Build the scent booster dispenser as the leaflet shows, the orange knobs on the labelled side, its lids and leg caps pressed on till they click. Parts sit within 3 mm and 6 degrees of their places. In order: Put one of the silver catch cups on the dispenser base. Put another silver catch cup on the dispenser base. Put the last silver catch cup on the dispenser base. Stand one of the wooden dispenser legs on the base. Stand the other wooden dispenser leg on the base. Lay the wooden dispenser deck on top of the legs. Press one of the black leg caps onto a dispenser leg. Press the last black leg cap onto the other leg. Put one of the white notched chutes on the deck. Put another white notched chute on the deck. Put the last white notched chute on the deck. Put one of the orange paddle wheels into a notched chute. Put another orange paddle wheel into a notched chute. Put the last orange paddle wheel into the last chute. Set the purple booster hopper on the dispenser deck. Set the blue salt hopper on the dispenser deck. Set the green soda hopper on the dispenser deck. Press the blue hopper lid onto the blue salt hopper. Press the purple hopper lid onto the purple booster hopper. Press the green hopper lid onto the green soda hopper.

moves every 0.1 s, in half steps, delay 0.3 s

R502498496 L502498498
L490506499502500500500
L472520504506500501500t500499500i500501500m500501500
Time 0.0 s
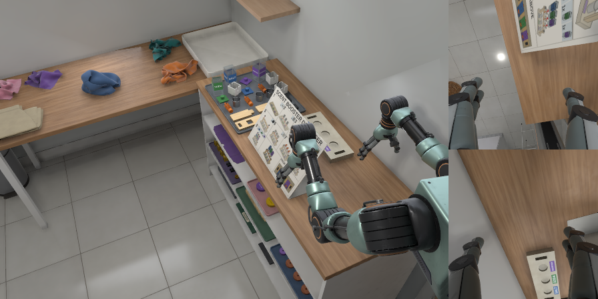C545 R635781517500600500401500486126t500425646i512574647m488574647e662726442 L550780486500600500599500514126t500575645i512426647m488426647e563746411

L446536503512498501500t500491500i500509500m500509500
L420550501516496501500t500488500i500512500m500512500
L400558492516494501500t500489500i500511500m500511500
L389560479512492501500t500491500i500511500m500511500
L384554466510492501500t500493500i500511500m500511500
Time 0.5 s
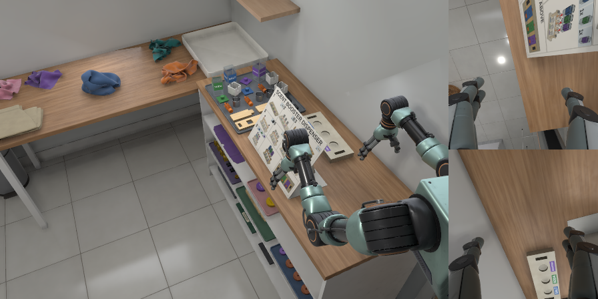C545 R636781517500600500401500486126t500425646i512574647m488574647e662726442 L542786487499600505599500515122t500570646i512431647m488431647e558747409

L385546458510490503500t500494500i500511500m500511500
L386538450508488503500t500494500i500511500m500511500
L384528444508488503500t500494500i500511500m500511500
L384518444508488503500t500493500i500511500m500511500
L381512440508486505500t500492500i500511500m500511500
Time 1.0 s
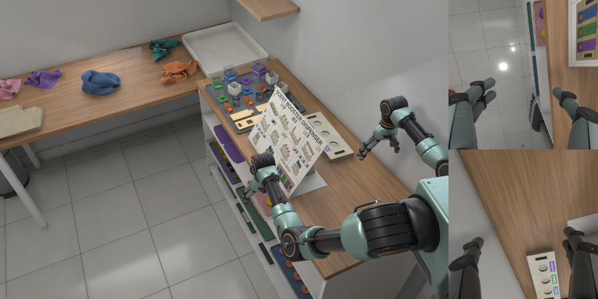C545 R635781517500600500401500486126t500425646i512574647m488574647e662726442 L512801480497599515597499523092t500557646i512448647m488448647e539747397

L388502442508486505500t500491500i500505500m500505500
L394494445507486507500t500491500i500505500m500505500
L414488455507488507500t500491500
L437488465506490504500t500501500i500501500m500501500
L462490479t500493499i500508499m500508499
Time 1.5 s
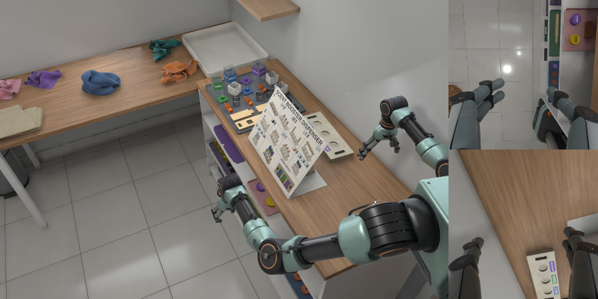C545 R635781517500600500401500486126t500425646i512574647m488574647e662726442 L481805466493598521594500535068t500546646i512461647m488461647e522740383

L487494491500498502500t500496500i500501500m500501500
Lt500491499i500506499m500506499
Lt500499500i500497500m500497500
hold
Lt500502500
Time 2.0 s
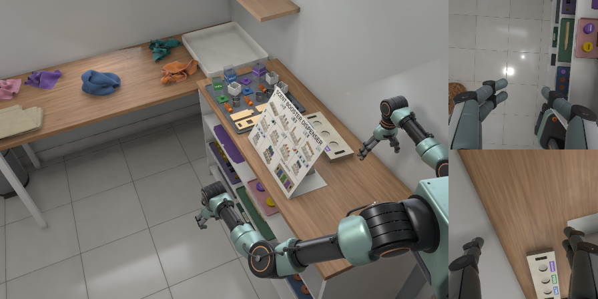C545 R635781517500600500401500486126t500425646i512574647m488574647e662726442 L468804460488597523592501540054t500538646i512466647m488466647e515734378

hold
L504496494
L506494495
hold
hold
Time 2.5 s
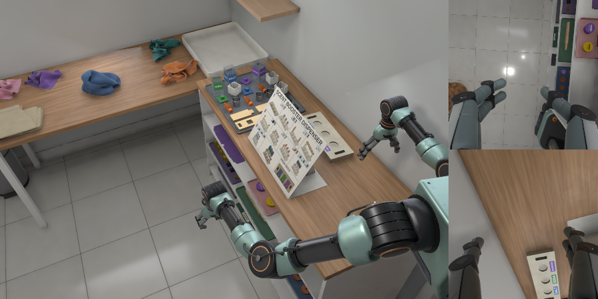C545 R635781517500600500401500486126t500425646i512574647m488574647e662726442 L468804460488597523592502540056t500537645i512464646m488464646e515735378

hold
B499502499
B496507494
B492515486
B487524477
B483533470
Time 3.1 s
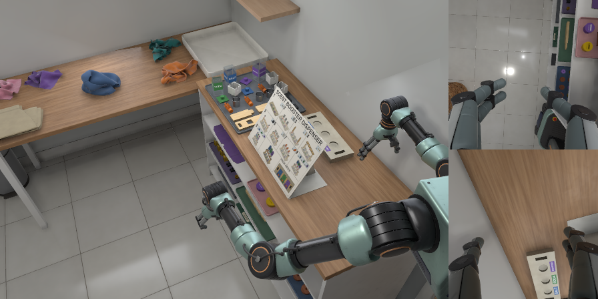C545 R635781517500600500401500486126t500425646i512574647m488574647e662726442 L469803459488597523592502540056t500537645i512464646m488464646e515735377

B479540463
B476546458
B473552453
L502498500 B471557448
B471559445
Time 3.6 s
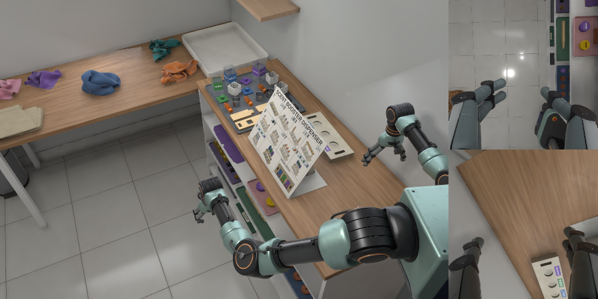C545 R637781504500600500400500498126t500425646i512574647m488574647e655726426 L465803467491597524596502529056t500537645i512464646m488464646e501734379

B469563442
B469563442
B469563442
B471559446
B471558447
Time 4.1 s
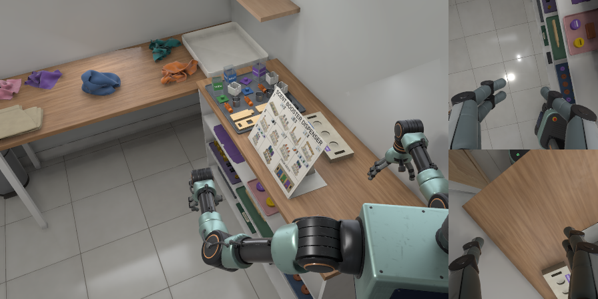C545 R637781484500600500401500516126t500425646i512574647m488574647e642726407 L461803479496597525599502511056t500537645i512464646m488464646e483735386

B473552452
B475548455
B478543461
B483534469
B486526476
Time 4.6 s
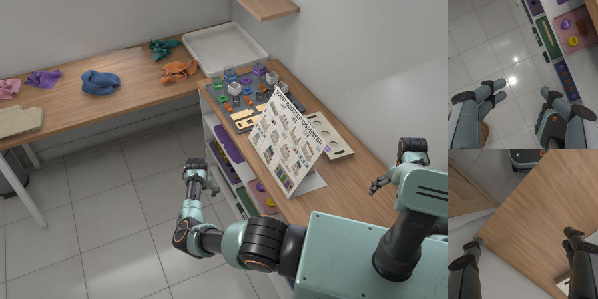C545 R633781463500600500406500535126t500425646i512574647m488574647e623726386 L459803492501597526600502491056t500537645i512464646m488464646e462735397

B491517484
B495509491
B499504496
B502505496
B505512493
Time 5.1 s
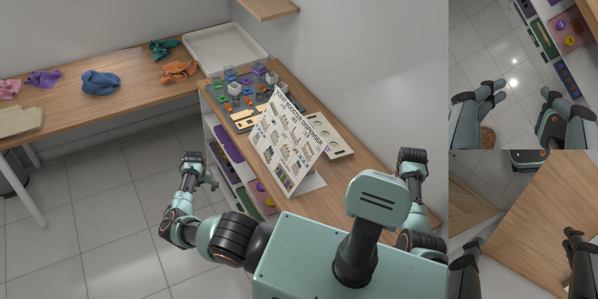C545 R629781454500600500410500544126t500425646i512574647m488574647e610726376 L459803499503597525598501482056t500537645i512464646m488464646e452735405

B507519489
B509525485
B511531482
B513537478
B515542474
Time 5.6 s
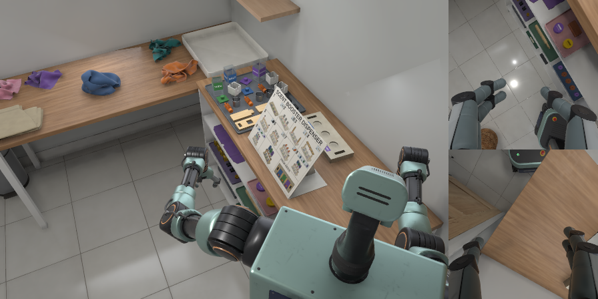C545 R629781455500600500411500546126t500425646i512574647m488574647e607726378 L460803505504597526598502479056t500537645i512464646m488464646e450735411

B518547471
B520551469
B521555466
B522558464
B523561463
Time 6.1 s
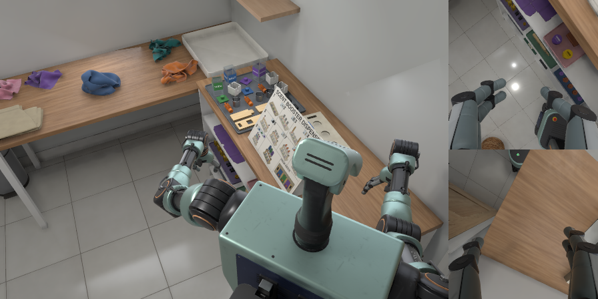C545 R625781463500600500416500554126t500425646i512574647m488574647e598726388 L462803529506597525595502470056t500537645i512464646m488464646e444735433

B525564461
B526567459
B527568458
B528570457
R500498500 B527569458
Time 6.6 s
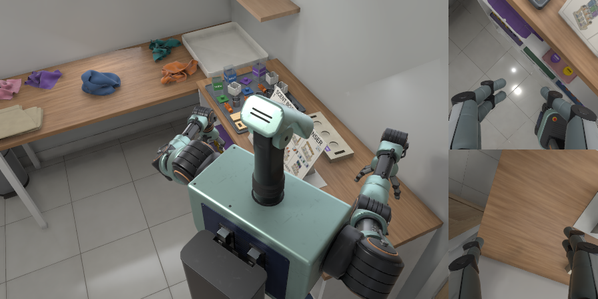C545 R621781478500600500425500566126t500425646i512574647m488574647e581726409 L469803567510597524590502456056t500537645i512464646m488464646e437735479

B527570457
B527569457
B527568458
B526566459
B525564461
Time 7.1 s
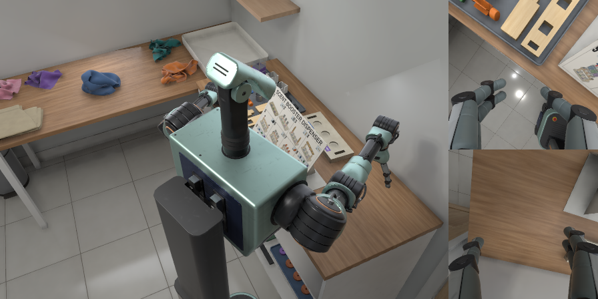C545 R620781492500600500435500576126t500425646i512574647m488574647e571726427 L482803602513597522583502444056t500537645i512464646m488464646e437735515

B523561463
B522558464
B521554467
B519549470
B517545472
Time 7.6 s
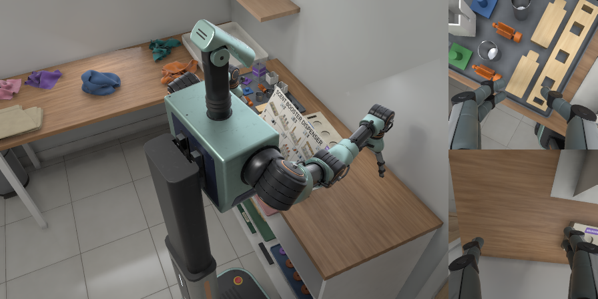C545 R620781507500600500447500585126t500425646i512574647m488574647e563726449 L500804636516597520573502432056t500537645i512464646m488464646e443735557

B515540475
B513535479
B510529483
B509524485
B506517489
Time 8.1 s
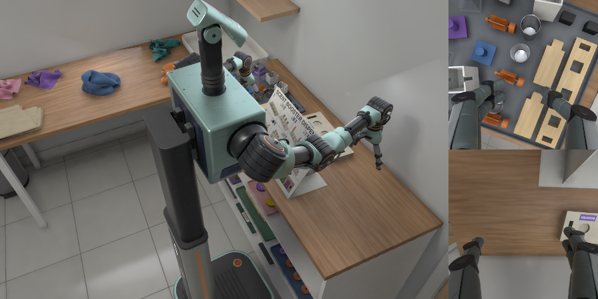C545 R622781517500600500456500590126t500425646i512574647m488574647e558726467 L516804658518597518566501425056t500537645i512464646m488464646e451735587

B504511493
B502505497
hold
hold
hold
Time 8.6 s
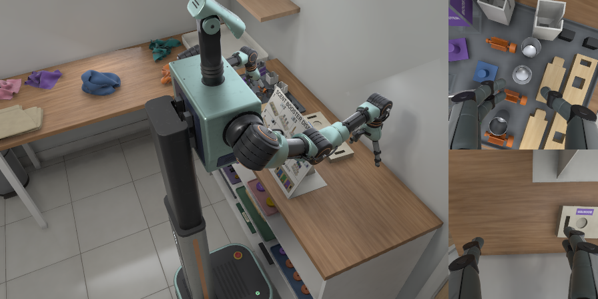C545 R623781521500600500460500592126t500425646i512574647m488574647e557726474 L523804666519597517563502422056t500537645i512464646m488464646e456735599

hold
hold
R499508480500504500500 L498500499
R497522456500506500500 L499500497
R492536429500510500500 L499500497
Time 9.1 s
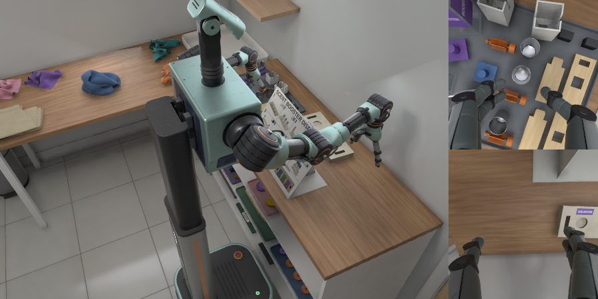C545 R623781520500600500460500592126t500425646i512574647m488574647e557726475 L523803666519597517563502422056t500537645i512464646m488464646e456735600

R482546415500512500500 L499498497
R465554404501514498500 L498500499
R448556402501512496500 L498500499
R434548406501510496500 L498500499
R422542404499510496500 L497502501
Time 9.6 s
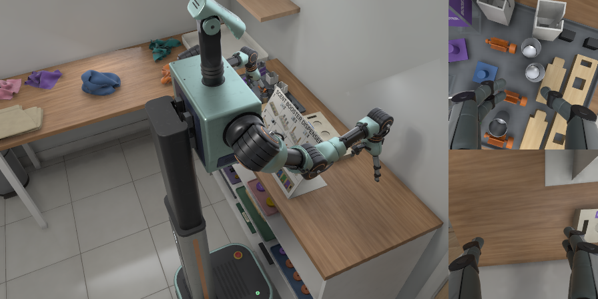C545 R620790505500600500468500595126t500425646i512574647m488574647e553736468 L523804666519597517563502422056t500537645i512464646m488464646e457735600

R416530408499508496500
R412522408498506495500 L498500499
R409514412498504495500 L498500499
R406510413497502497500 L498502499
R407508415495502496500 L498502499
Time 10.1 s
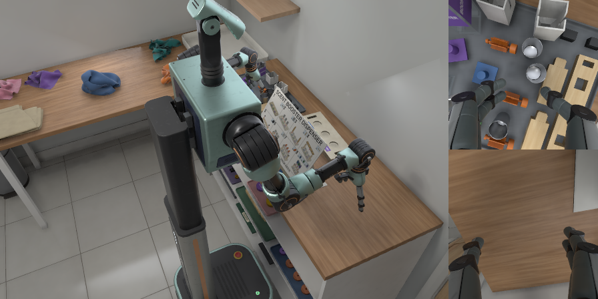C545 R602801481505600501476500597126t500425646i512574647m488574647e530756450 L523805667519597517563501422056t500537645i512464646m488464646e458735600

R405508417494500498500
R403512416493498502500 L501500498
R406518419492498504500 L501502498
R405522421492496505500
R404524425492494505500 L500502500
